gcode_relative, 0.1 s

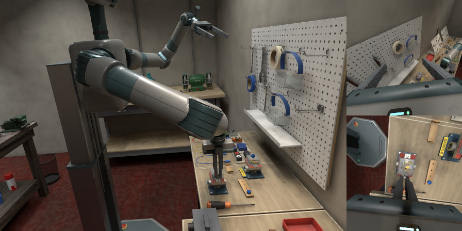R 517 -146 102, 0 0 -100, 100 0 0, 8. L 624 314 693, 63 -63 -46, -71 -71 0, 128. Base. Camera 364 -1041 700, -3 95 -32, 100 0 -9

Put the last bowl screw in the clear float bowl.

T1 G91 G1 X-0.3 Y0.7 Z-2.5 A0.0 B0.0 C0.0 S0.0
